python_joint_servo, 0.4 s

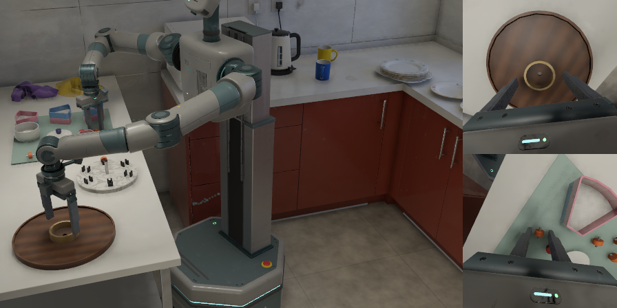R joints 62 79 -74 135 -101 86 -43, 393 -400 34, 0 0 -100, 99 14 0, 44. L joints 88 19 -94 49 -88 85 -135, 797 209 62, 0 0 -100, -26 97 0, 120. Torso joints 674. Base. Camera 1265 1701 1104, -53 -70 -48, -79 61 0
right.servo_j([1.091, 1.387, -1.291, 2.351, -1.768, 1.493, -0.751])
right.gripper.move(0.044)
left.servo_j([1.534, 0.332, -1.644, 0.848, -1.541, 1.481, -2.364])
left.gripper.move(0.120)
torso.move(0.674)
base.move(0.000, 0.000, 0.000)

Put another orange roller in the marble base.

right.servo_j([1.128, 1.388, -1.352, 2.346, -1.780, 1.470, -0.761])
right.gripper.move(0.004)
